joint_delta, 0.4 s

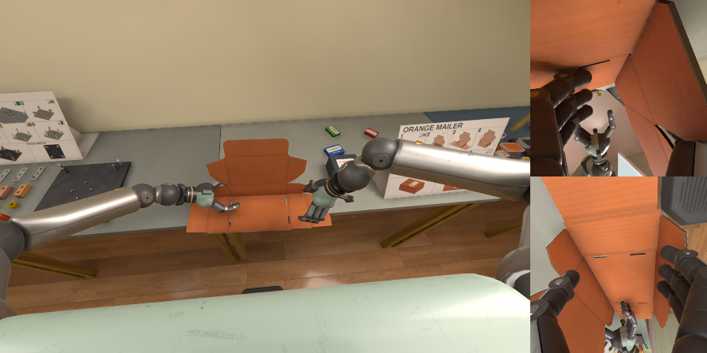R joints 67 61 -87 124 -60 -18 -28, 431 -179 101, 17 31 -94, -98 15 -13, 91, tips 0 -55 145, 23 54 147, 0 54 147, -23 54 147. L joints 52 52 -92 90 -15 24 -67, 517 90 46, 18 -86 -47, 94 2 33, 60, tips 0 40 145, 23 -38 146, 0 -38 147, -23 -38 147. Torso joints 876. Base. Head -5 54. Camera 123 -6 713, 58 -5 -81, -8 -100 0

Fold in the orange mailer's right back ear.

R485479493441488473570501t500500500i500500500m500500500r500500500 L488496494494511491486499t500498500i500480500m500501500r500501500 T499 B500500500
